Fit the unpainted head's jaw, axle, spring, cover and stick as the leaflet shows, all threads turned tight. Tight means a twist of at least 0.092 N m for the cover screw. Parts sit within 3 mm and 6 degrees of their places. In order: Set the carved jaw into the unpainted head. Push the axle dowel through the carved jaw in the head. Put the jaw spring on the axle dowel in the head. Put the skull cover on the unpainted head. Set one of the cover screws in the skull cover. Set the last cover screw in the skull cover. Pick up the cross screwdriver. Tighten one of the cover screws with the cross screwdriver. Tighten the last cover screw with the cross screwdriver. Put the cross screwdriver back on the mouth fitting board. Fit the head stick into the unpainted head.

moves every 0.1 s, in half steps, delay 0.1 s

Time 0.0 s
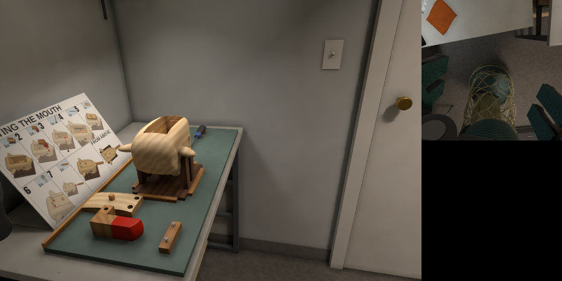C525 R459519265499600500559501581112e561423317

hold
B500500497
B500500491
B500500482
B500500472
B500500464
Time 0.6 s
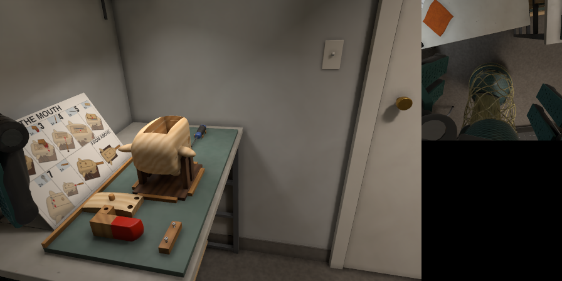C525 R461519270500600500562500579112e564423318

B500500456
R502500501 B500500448
B500500442
B500500436
R502500501 B500500430
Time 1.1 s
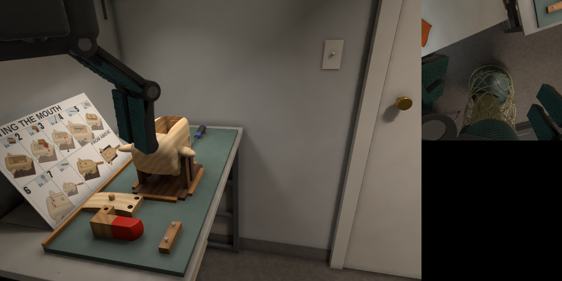C525 R475519294499600500576501565112e583423321

B500500425
B500500422
R500498500 B500500421
B500500420
B500500420
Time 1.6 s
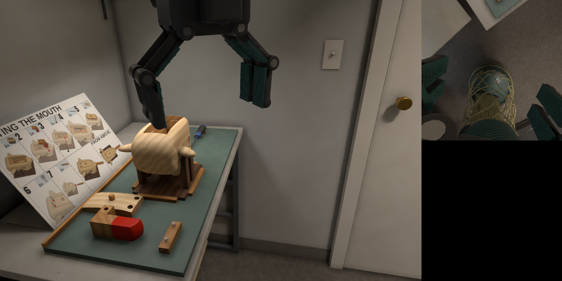C525 R502519325499600500591501541112e613423320

B500500421
B500500424
B500500425
B500500430
B500500435
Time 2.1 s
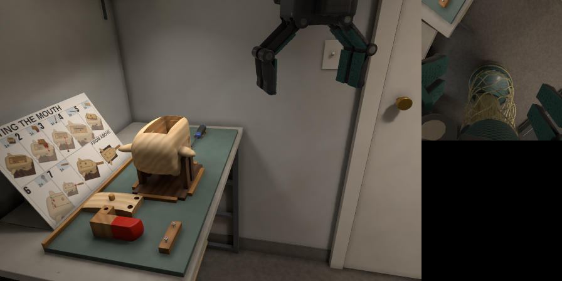C525 R538519346499600500599501512112e643423309

B500500442
B500500448
R497500498 B500500456
B500500465
B500500473
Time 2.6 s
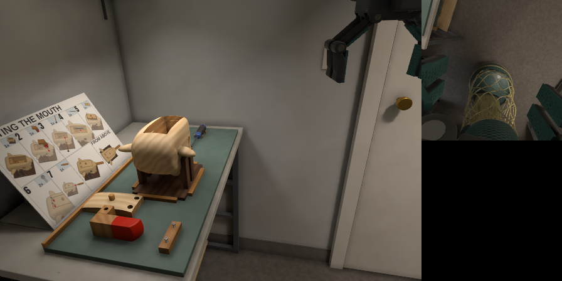C525 R565519354499600500600501492112e662423295

B500500481
R497500501 B500500491
B503500498
B511500500
B521500500
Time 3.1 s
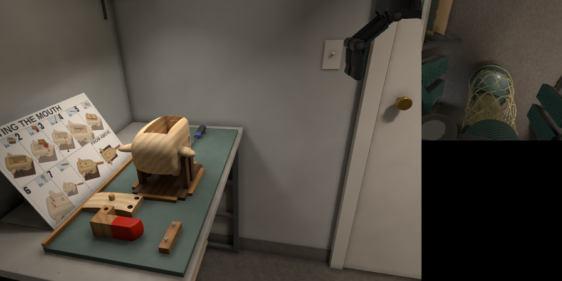C525 R572519356499600501599501487112e666423292

B532500500
B542500500
B550500500
B556500500
B560500500
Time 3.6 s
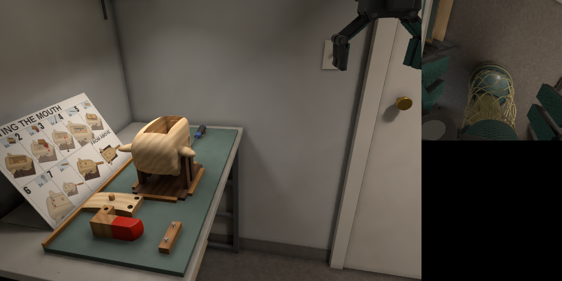C525 R575519378499600501599501487112e669422310

B563500500
B566500500
B565500500
B562500500
B558500500
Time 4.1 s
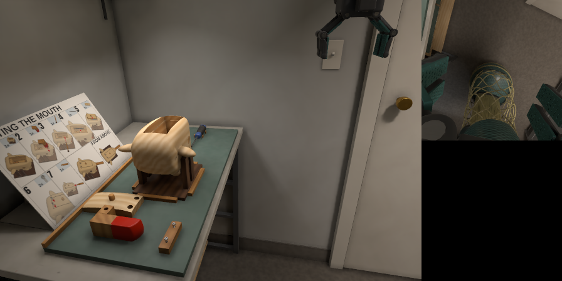C525 R579520413499600500599501487112e673422345

B552500500
B544500500
B534500500
B524500500
B514500500
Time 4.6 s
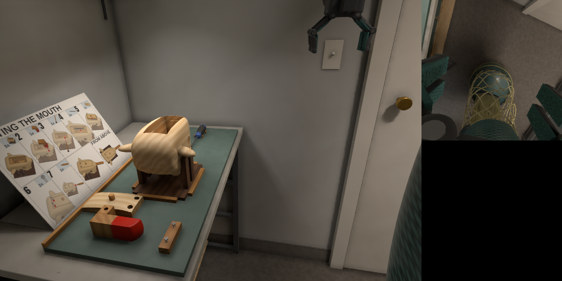C525 R583520437499600500599501487112e677423371

B505500502
B500500507
B499500514
B499500522
R496502502 B500500530
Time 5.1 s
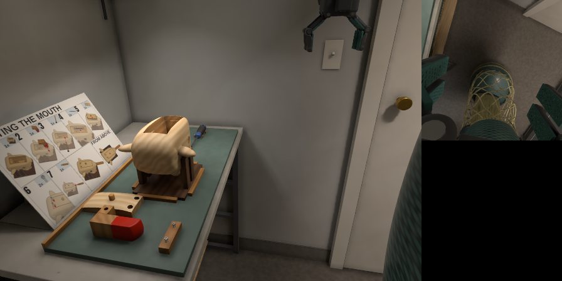C525 R579519437499600500600501490112e676423376

B500500537
B499500544
B499500551
B500500557
R498500499 B500500562
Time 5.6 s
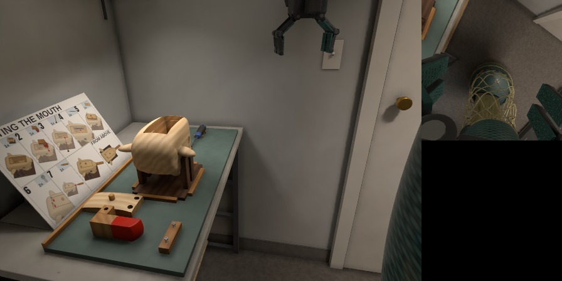C525 R556519432499600500600501507112e663423386

B500500567
B500500571
R498498499 B500500575
B500500577
B500500580
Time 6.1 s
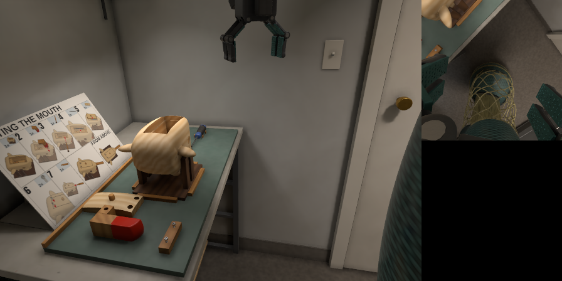C525 R522519414499600500594501533112e638422398

B500500581
R499500497 B500500582
B500500583
B500500582
B500500579
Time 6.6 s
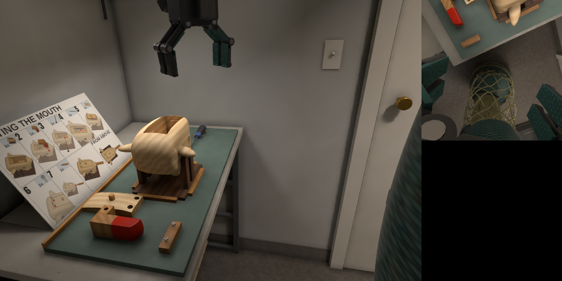C525 R490519384500600500580500561112e606422404

B500500577
B500500574
B500500570
R500500500 B500500565
B500500561
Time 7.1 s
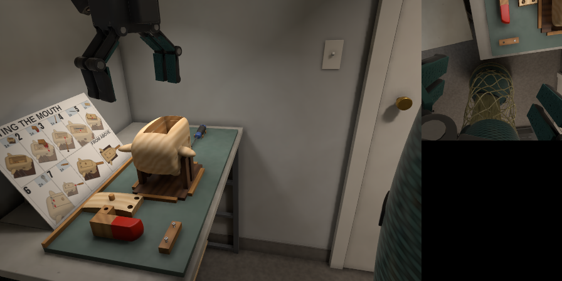C525 R471519349500600500559500580112e575422400

B500500555
B500500549
R502500501 B500500542
B500500534
R501498503 B500500527
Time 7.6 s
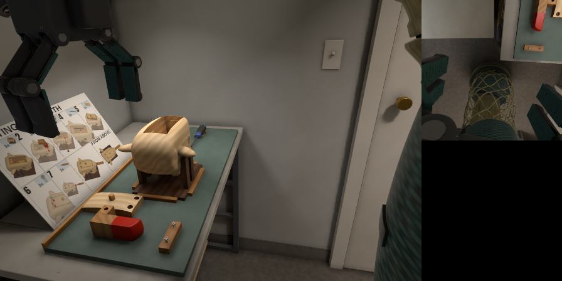C525 R464519323500600500543500590112e555422393

B500500520
B500500512
R502500501
hold
hold
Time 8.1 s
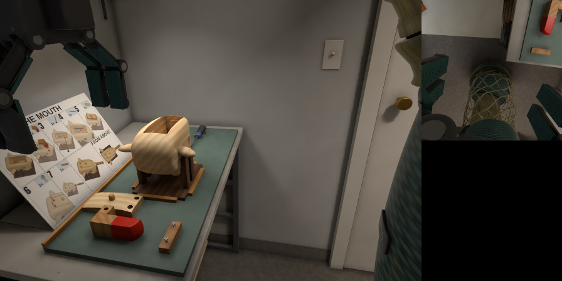C525 R463519316500600500538500592112e549422390

hold
hold
hold
R500492500e500494500
R500482500e500482500
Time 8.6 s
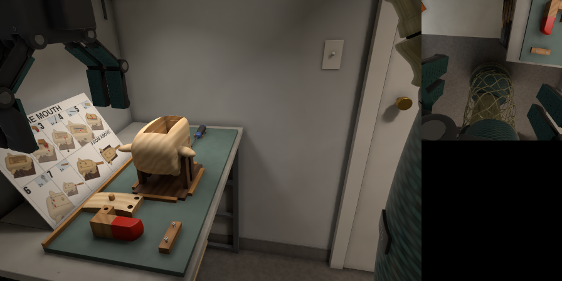C525 R463519316500600500538501592112e550422390

R500470500e500470500
R501462498e500462500
R501454498e503458499
R500450500e503456499
R500454500e503458499
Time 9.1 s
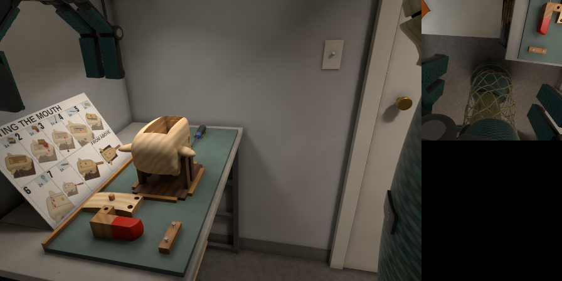C525 R463509316499600499538501592112e550414390

R500458500e500460500
R500460500e500460500
R500462500e500460500
R501460498e500460500
R501462498e500460500
